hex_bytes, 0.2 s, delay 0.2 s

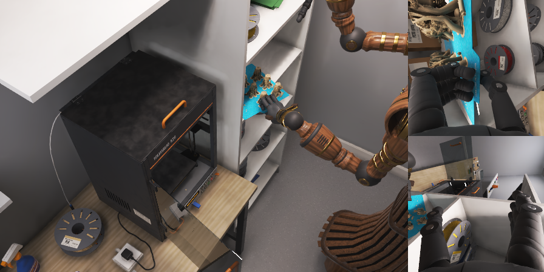R 294 747 1185, -61 41 -68, -29 -91 -30, 126, tips 0 -75 145, 23 74 147, 0 74 147, -23 74 147. L 228 1264 1196, -36 50 79, 21 87 -45, 0, tips 0 -3 143, 23 -11 108, 0 -11 108, -23 -11 108. Camera 1611, -3 77 64, 100 3 0

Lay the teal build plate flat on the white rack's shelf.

7FB7FB7F380080080000080080080080080080080080080080080080080481D7D0800800800FFF800800800800800800800800800800800800
